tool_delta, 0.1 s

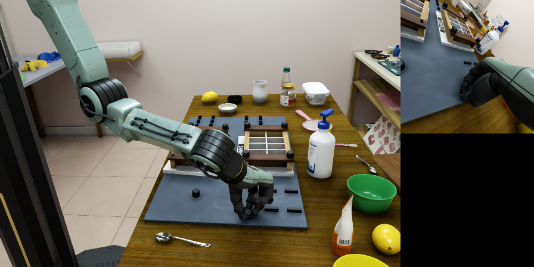R 86 544 678, 0 100 0, 76 0 65, 15, tips 20 37 149, 31 71 150, 9 71 151, -13 48 80. Base. Camera 577, -3 43 90, 100 7 0

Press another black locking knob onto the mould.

R501500489500500500485t502526491i498491496m499492495r500500496 B500500500
